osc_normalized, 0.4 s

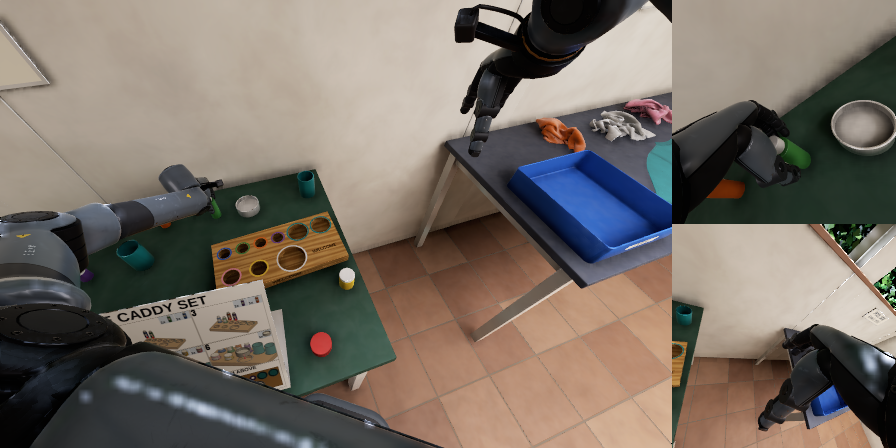R 551 -84 497, 0 0 -100, 100 0 0, 96, tips 17 -13 122, 29 106 123, 6 107 125, -18 107 121. L 591 599 67, 0 -1 -100, -79 -61 1, 48, tips 17 -15 124, 26 -79 125, 6 -79 124, -13 -40 67. Base. Head 16 52. Camera 123 21 732, 59 17 -79, 28 -96 0

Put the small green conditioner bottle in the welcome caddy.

[0.000, 0.000, 0.000, 0.000, 0.000, 0.000, -1.00, 0.000, 0.000, 0.000, 0.000, 0.000, 0.000, 0.000, 0.000, 0.000, 0.000, 0.000, 0.000, 0.000, 0.000, 0.000, 0.000, 0.000, 0.000, 0.45, 0.001, -0.074, 0.000, -0.008, 0.078, 0.000, 0.000, 0.082, 0.002, 0.000, 0.000, 0.000, 0.000, 0.000, 0.000, 0.000, 0.000]
